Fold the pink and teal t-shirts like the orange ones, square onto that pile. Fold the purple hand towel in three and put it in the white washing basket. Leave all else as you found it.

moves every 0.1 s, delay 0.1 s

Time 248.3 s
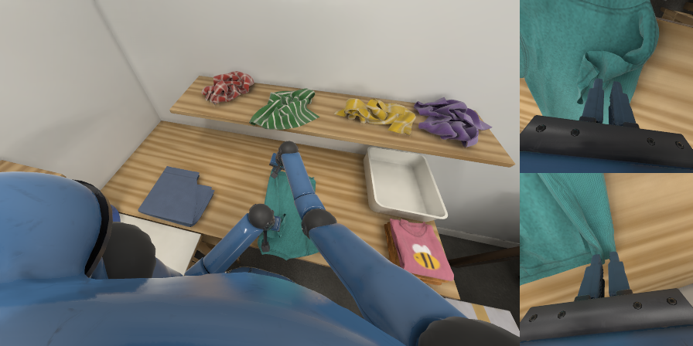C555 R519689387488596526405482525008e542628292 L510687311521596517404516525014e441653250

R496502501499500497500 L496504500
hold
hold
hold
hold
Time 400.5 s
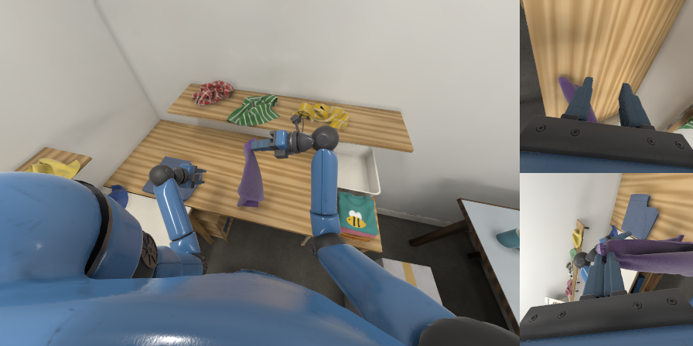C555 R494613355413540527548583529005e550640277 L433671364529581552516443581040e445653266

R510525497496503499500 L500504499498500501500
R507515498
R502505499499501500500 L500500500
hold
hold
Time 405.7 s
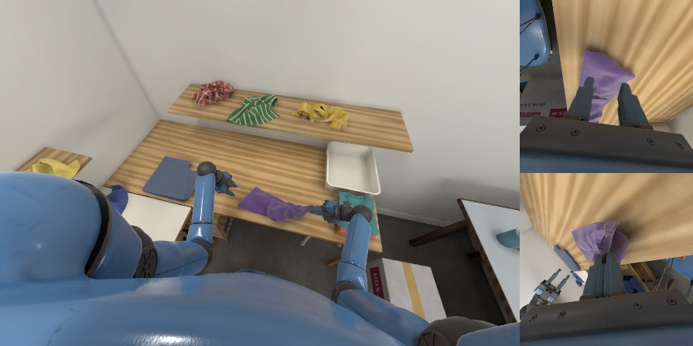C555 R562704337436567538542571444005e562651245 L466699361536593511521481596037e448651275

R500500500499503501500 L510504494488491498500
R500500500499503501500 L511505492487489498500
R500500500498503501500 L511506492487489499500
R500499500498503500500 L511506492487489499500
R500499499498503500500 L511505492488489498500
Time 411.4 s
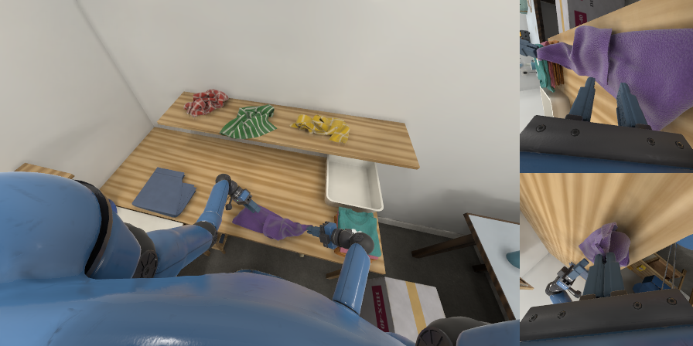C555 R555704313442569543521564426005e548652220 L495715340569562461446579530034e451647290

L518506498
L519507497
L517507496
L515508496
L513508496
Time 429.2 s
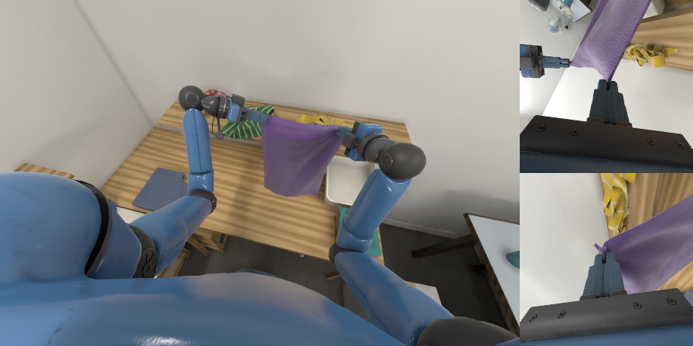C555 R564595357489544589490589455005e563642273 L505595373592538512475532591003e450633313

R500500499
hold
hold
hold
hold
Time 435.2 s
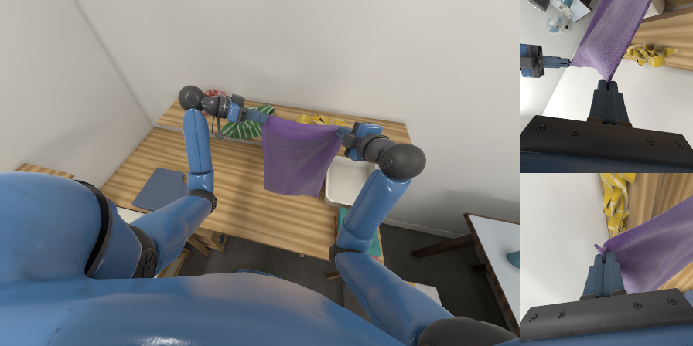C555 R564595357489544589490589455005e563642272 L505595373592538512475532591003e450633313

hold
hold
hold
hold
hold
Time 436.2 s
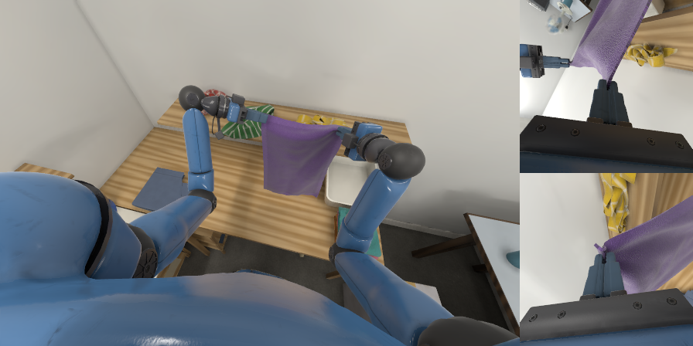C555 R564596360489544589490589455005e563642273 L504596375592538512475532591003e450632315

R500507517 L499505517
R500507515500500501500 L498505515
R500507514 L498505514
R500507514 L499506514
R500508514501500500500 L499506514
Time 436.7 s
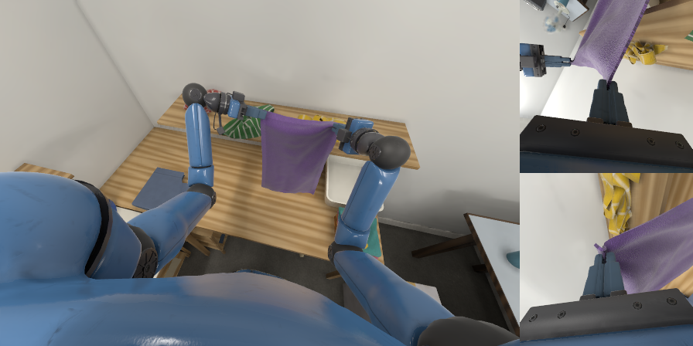C555 R564600368488544589490588454005e562641273 L504599383592538512475532592003e449630317

R500509515 L499507515
R500510515 L499508515
R500509514 L499508514
R501508512 L499507512
R501508508 L499507508
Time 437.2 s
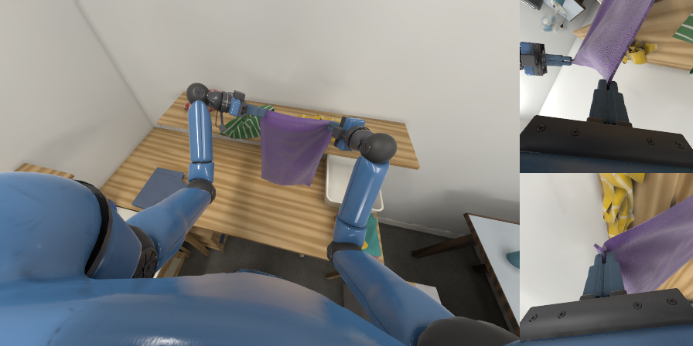C555 R564606377488544589490589455005e562641274 L503603392592538512475531592003e449628320

R500507504 L499506504
R500505502 L500505501
R500504500 L500504500
R500504499 L500504500
R500504499 L500504499
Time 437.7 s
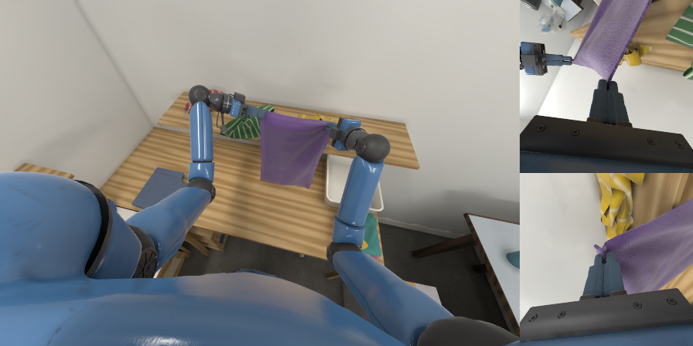C555 R564609379488544589490589455005e561642273 L503606394592538512475531592003e449628320

R499505497 L499505496
R498507494 L498507493
R497508490 L497508490500500499500
R497509487 L497509488
R497510486499500500500 L497510487
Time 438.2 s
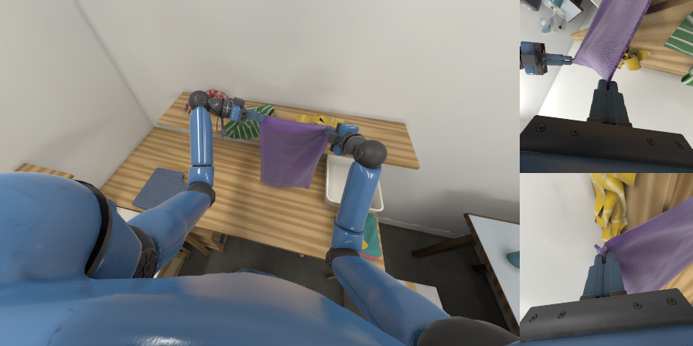C555 R563613377488544589490589455005e561644269 L503610391592537512475532592003e449631316

R497511487498499500500 L497511486
R497512487498499501500 L497512487500501501500
R497512487498499501500 L497513487499501501500
R497513486498499500500 L497513486
R496513485498499500500 L496513485
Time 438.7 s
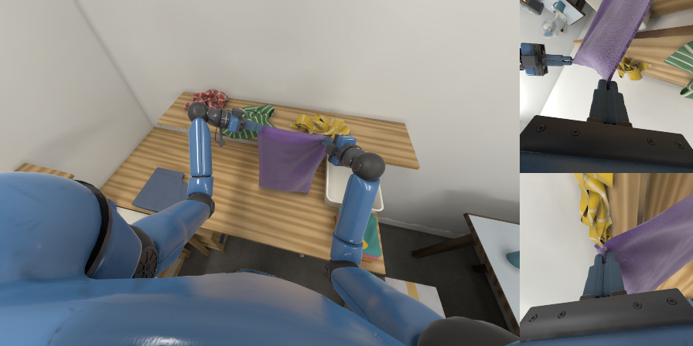C555 R562620369486547587490587452005e559648259 L501617383592538511476532591003e448637308

R496514484498499501500 L496513484500500501500
R496515483498499501500 L496514484499501501500
R496515483498499500500 L496516484
R495516483498499500500 L496516483
R495517483498499501500 L496517482
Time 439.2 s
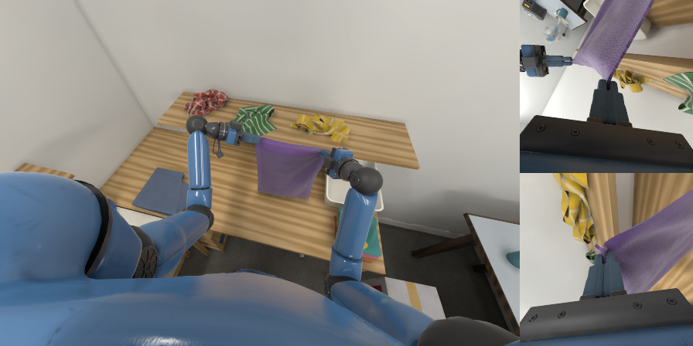C555 R560627361485550585490585449005e558650251 L499625376592539510476533591003e447642301

R495517482498499501500 L495518481499500501500
R495518480497499500500 L495518481
R495519479497499500500 L495518480500501501500
R495520480498499501500 L495520479
R495521479498499501500 L495521479
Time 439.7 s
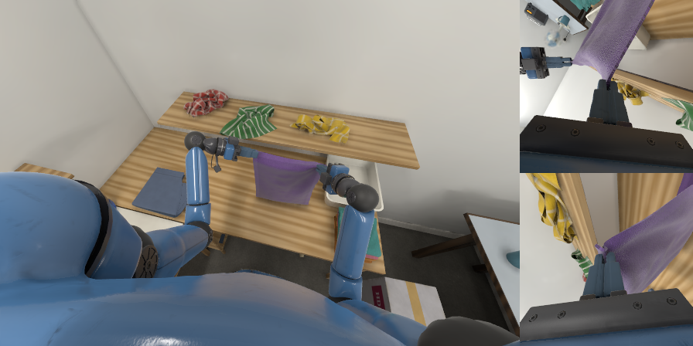C555 R556639349482554583490583444005e555653235 L496636364591540510476533591003e447648286

R494521478498499500500 L495521479499500500500
R495520479498499500500 L495519480
R497513487 L496512487
L499504495500501501500
R500500500
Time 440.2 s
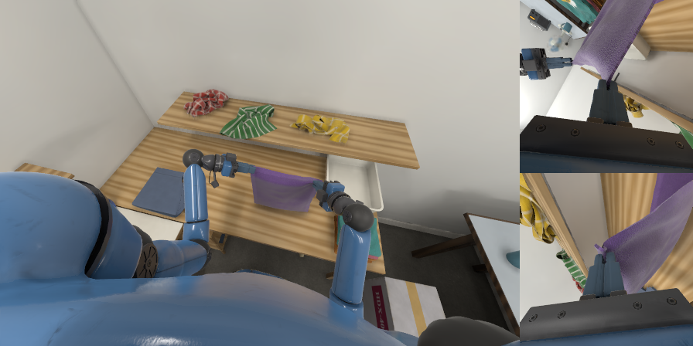C555 R554648340481556581491581442005e552653224 L493645355591540510476534591003e447651276

hold
L500500501
hold
hold
hold
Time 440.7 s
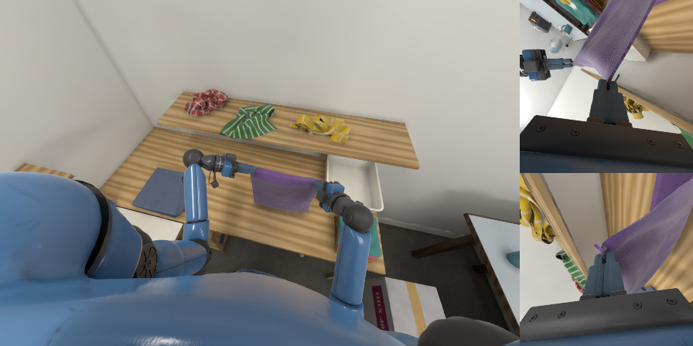C555 R554648340481556581491581442005e552653223 L493645355591541509476534591003e447651276

hold
hold
hold
hold
hold
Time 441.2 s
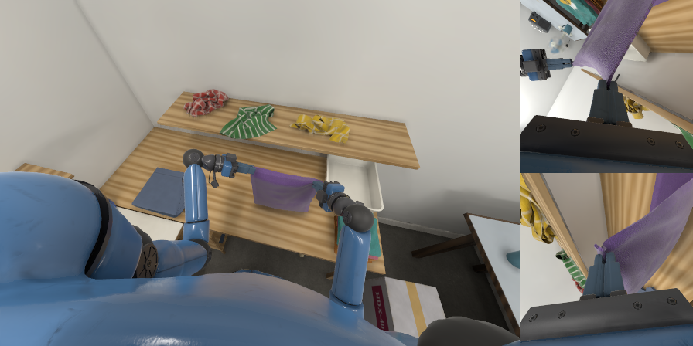C555 R554648340481556581491581442005e552653223 L493645355591541509476534591003e447651276

R498505491498499501500 L498505491499500500500
R496511483496499501500 L496511483498500500500
R495514480496500501500 L495513480498500500500
R495514481496500501500 L496513480498500500500
R496514482496499501500 L496514481498500500500
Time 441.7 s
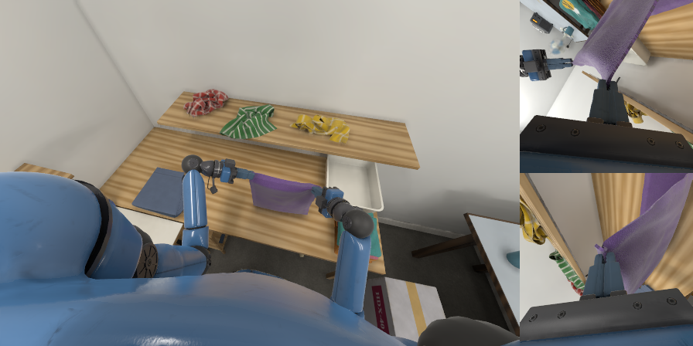C555 R553652334480559578490578439005e551652218 L492649349591541508476536590003e448652270

R496515483496499501500 L496515483498501501500
R497515484496499501500 L497516484498501501500
R497515484496499501500 L497516485497500500500
R497516484496499501500 L496515485497500500500
R496516485496499500500 L496515485498500501500
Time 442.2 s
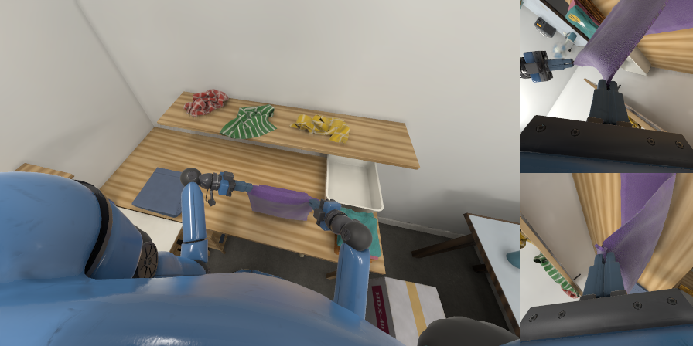C555 R550661324477564573490573432005e549650207 L490658339591542506476540588003e449653258

R497516486496500500500 L497516485498500501500
R497517486496500501500 L498517486498501501500
R497517487496499501500 L498517487498501500500
R498517488496499501500 L497517488498500500500
R498516489496499501500 L497517489497500501500
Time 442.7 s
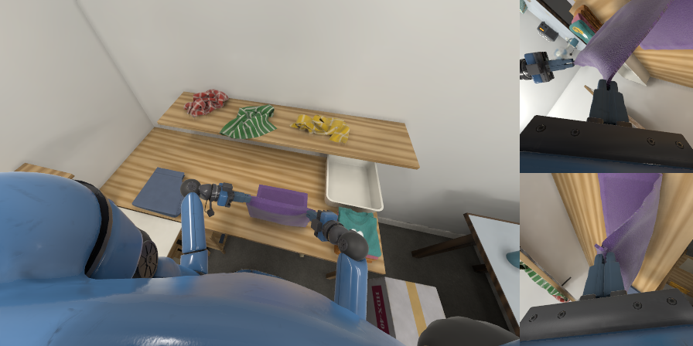C555 R549671317475569568490568427005e547648200 L488668332590543504476543587003e450653251

R498517488495499501500 L498517489497500501500
R498518488493500501500 L498517489495499501500
R498518489491500502500 L498518489492498502500
R498519490489499502500 L498519490491498502500
R498520490489499502500 L499520491491498502500
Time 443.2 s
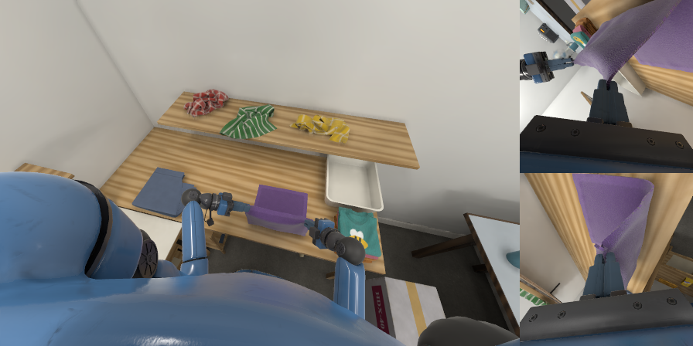C555 R548681311472577558489557419005e547648200 L487677326589545501473551582003e451653247

R498520491489499502500 L499521491491497502500
R499520492489499503500 L499520492491497502500
R499519494489499503500 L499519494491498502500
R499518497489500502500 L499518497491498502500
R501518501489500501500 L500518503490497502500
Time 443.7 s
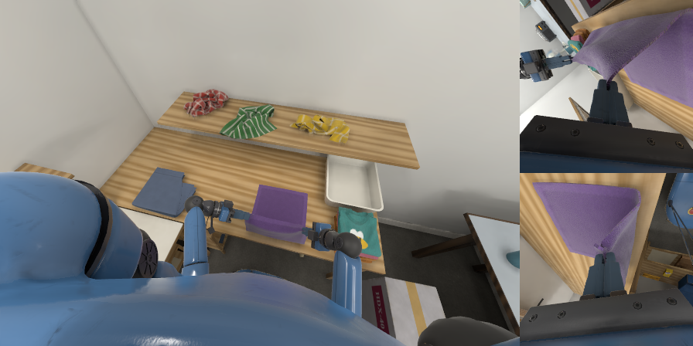C555 R547691307468585542488541409004e548649204 L487688322588548497469562572003e452652245

R502517506489500501500 L502518508489496503500
R503516512489500501500 L503517512489496503500
R504516515489500501500 L504516516490497503500
R505516515489500500505 L504517517489497504500
R504516515490500500500 L504517516489496504500
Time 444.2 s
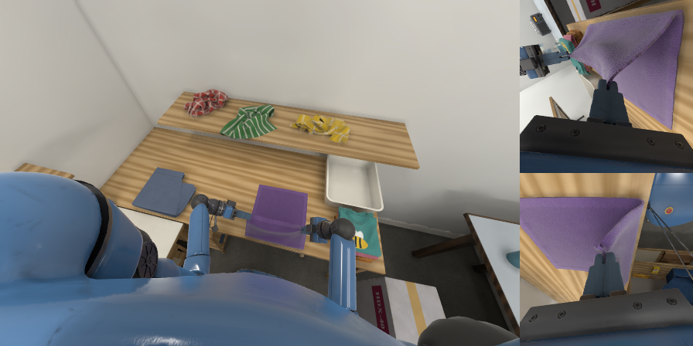C555 R548700311466591524487521403004e551652219 L488697326586551493461573556003e450653253

R503516513492501500500 L503517514491496503500
R503516511493501499500 L503517512493497503500
R503516510494501499500 L502518511494498503500
R503516510495501499500 L502518511494498504500
R503517510495501499500 L502518511494497504500
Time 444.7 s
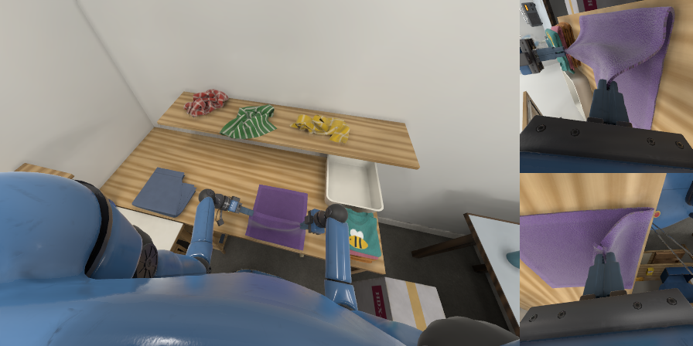C555 R550710318466594510486505401004e554653234 L490707334583554489454579541003e448653264

R503517511494500499500 L502518511493497503500
R502517510494500498500 L502519511493497503500
R502516509495501498500 L502518509494498504500
R502509505 L501511505
L500503501499499501500
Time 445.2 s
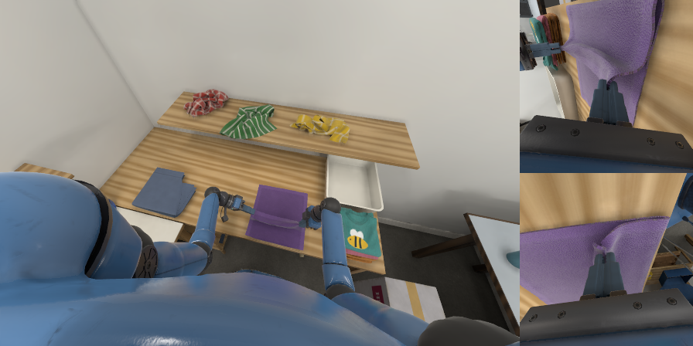C555 R551719323469595500485495401004e556652245 L491718340580558485447580528003e448651275

R500499499500500500500
hold
L500499500
hold
R500499500 L500498500
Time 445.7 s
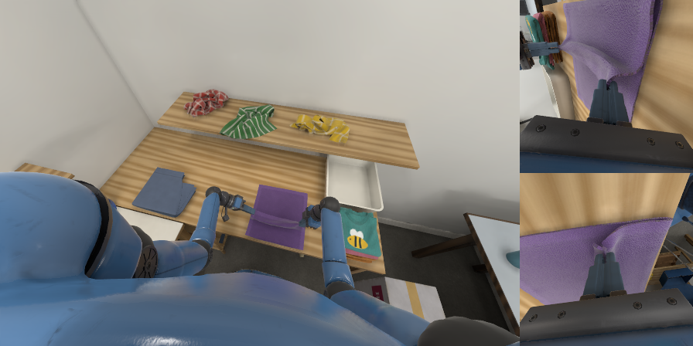C555 R551720324469595500485495401004e556652246 L491719340580559486446580527003e448651276

R499492496502500501500 L499490497502501498500
R498484492503500501500 L498481493505502497500
R498480490504500501500 L497477490506502498500
R498480490504499501500 L497477490505502498500
R498482490504499501500 L498478490505503497500
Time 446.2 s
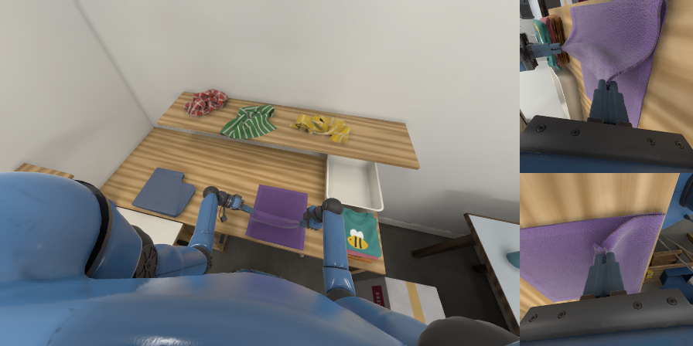C555 R551713320468595504485499401004e555653238 L490711337581557488449579534003e448652268

R498483491504500501500 L498480490505503497500
R498484491504500501500 L497482490505502497500
R497484491505500501500 L497482489506502497500
R497484489507499501500 L497482487507503497500
R497483488508499500500 L497482486509504497500
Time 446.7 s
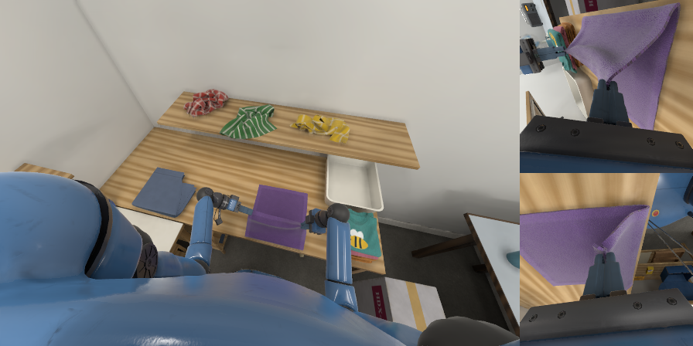C555 R549703315466593513485508401004e553653228 L488700331583554490455577545003e449653258

R497483488509499500500 L496482485510504496500
R497484489509499500500 L496483484510504496500
R497488489509500500500 L496487485510503497500
R497492489509500500500 L497492486509503497500
R498496490507499500500 L497498486506502498500
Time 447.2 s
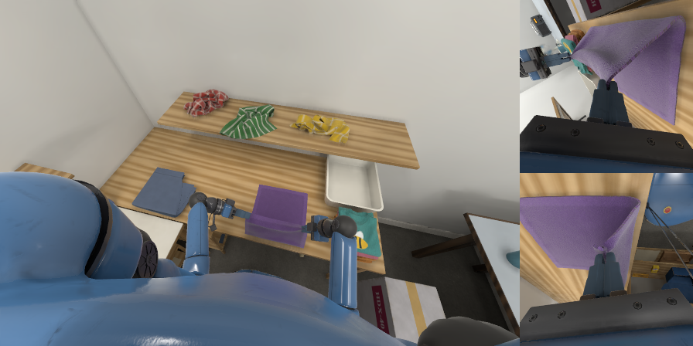C555 R548696309466590528487525404004e550651213 L486691323586551494463570561003e451653248

R498498490505499500500 L497503486503502499500
R498500492503500500500 L497507488502502500500
R498501494503500500500 L497509492502501500500
R499503498501500500500 L499509496499500500500
R500504501498500500500 L500509501497499500500
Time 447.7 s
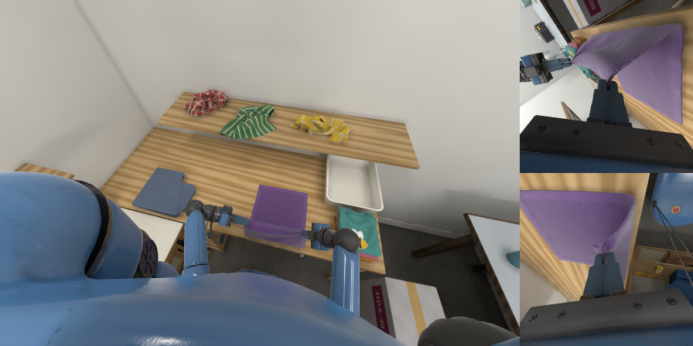C555 R547695305466588534487532406004e548650207 L485694317587550495466567566003e452652244

R501507504496500500500 L501509505496499501500
R502510506496500500500 L502510507496499501500
R503512510493501500500 L503511511494498502500
R503514513490501500500 L504512514491496503500
R504516516489500500500 L504513518490496503500
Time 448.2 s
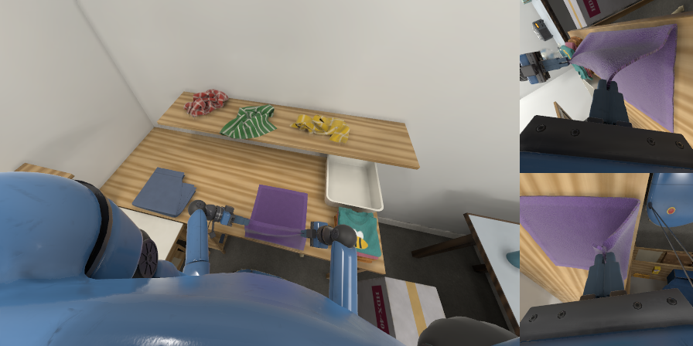C555 R547700307466590528487525404004e550651213 L486699320586550493463571560003e451653248

R505516518490500500500 L505514520490496503500
R504514517491500500500 L505514519491496503500
R504513514493501500500 L504513517493497504500
R504513512495501499500 L503513515494498504500
R504513511495501499500 L503513513493498503500
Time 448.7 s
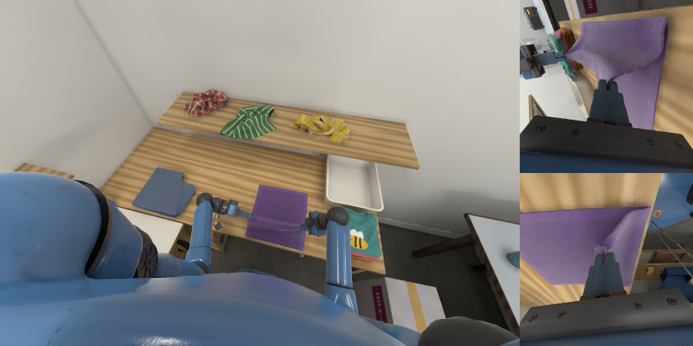C555 R550709316466593511486506401004e554653232 L489708331583555489454578543003e448653262

R503514510494500499500 L503513513493497503500
R503515511494500499500 L503514513494497504500
R503515511496501499500 L503515513494497504500
R503516510497501499500 L503517513493497503500
R502517508497501499500 L503518511493497503500
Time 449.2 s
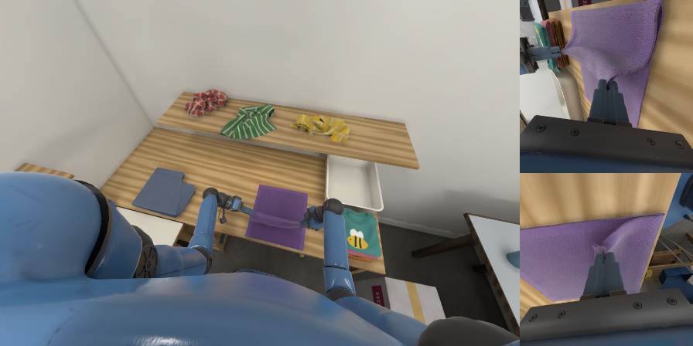C555 R551716322467594503485498401004e556652242 L490715337580558486448580532003e448652271

R502516508498501499500 L502517509494497504500
R501510505499500499500 L501510506
hold
hold
hold
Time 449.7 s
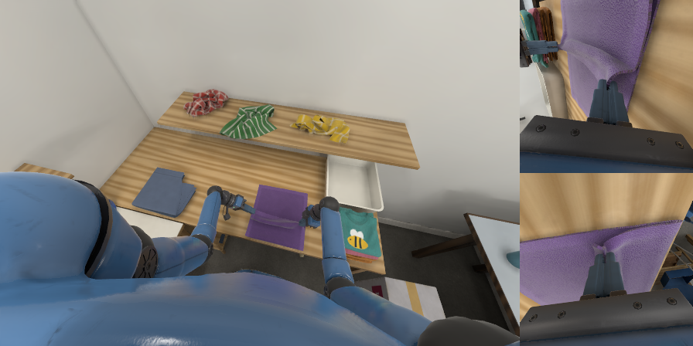C555 R552723325469595500484494401004e557651248 L491722342578560484444580523003e448650279

hold
L500500500
L500500500499500500500
hold
L500500500
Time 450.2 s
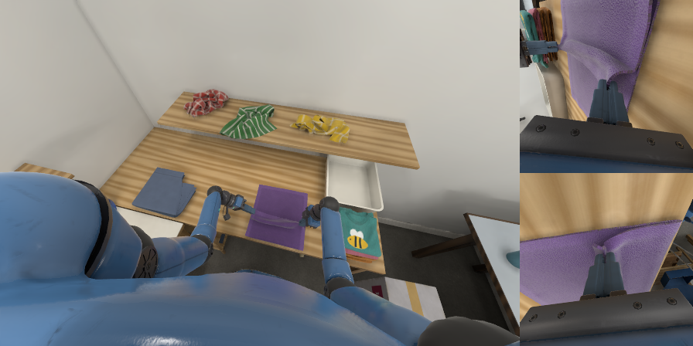C555 R552723325469595500484495401004e557651248 L491722342578560484444580522003e448650280

R501502502499501499500 L501502504499499500500
R502504505499502498500 L502504509498499501500
R502505506500502498500 L502506511497499501500
R502506506500502498500 L502507511497499501500
R502506505499502497500 L502507509497499501500
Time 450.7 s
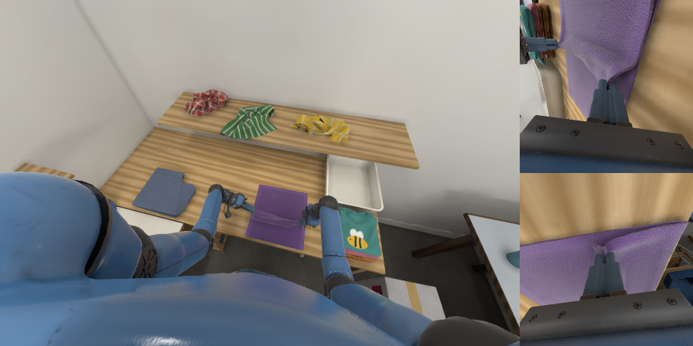C555 R553725327471596500482494402004e557651251 L492724345578560483443580519003e448648288

R501505504499502497500 L502506506497499501500
R501505503500501498500 L501506505498499501500
R502504502500501498500 L500507504498499501500
R501503501 L500504502
hold
